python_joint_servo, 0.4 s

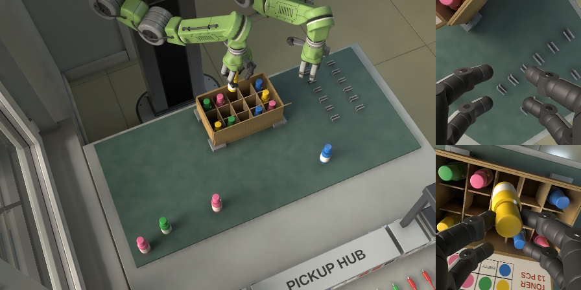R joints -44 2 52 64 106 164 45, 407 115 229, 0 0 -100, -26 97 0, 19, tips 19 -17 146, 18 18 148, -18 23 147, -18 -24 147. L joints 20 -12 75 49 120 148 55, 484 347 231, 0 0 -100, -71 71 0, 30, tips 18 23 147, 18 -23 147, -18 -24 147, -18 24 147. Torso joints 820. Base. Camera 1333 -285 1647, -45 15 -88, 39 92 -4
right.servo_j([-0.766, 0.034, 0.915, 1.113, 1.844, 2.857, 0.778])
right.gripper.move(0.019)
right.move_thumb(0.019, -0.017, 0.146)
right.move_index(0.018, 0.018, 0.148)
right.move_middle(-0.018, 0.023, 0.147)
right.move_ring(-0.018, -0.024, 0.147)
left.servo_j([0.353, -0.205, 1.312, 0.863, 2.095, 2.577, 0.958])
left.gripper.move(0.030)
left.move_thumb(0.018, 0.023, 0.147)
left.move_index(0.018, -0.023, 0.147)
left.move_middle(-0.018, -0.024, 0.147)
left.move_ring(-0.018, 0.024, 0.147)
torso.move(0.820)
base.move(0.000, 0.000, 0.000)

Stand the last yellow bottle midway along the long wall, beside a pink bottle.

right.servo_j([-0.728, 0.031, 0.800, 1.205, 2.059, 2.695, 0.924])
right.gripper.move(0.004)
right.move_thumb(0.019, -0.009, 0.143)
right.move_index(0.018, 0.006, 0.144)
right.move_ring(-0.018, -0.023, 0.147)
left.servo_j([0.353, -0.206, 1.318, 0.860, 2.092, 2.581, 0.955])
left.move_thumb(0.018, 0.024, 0.147)
left.move_index(0.018, -0.024, 0.147)
left.move_ring(-0.018, 0.023, 0.147)
torso.move(0.818)
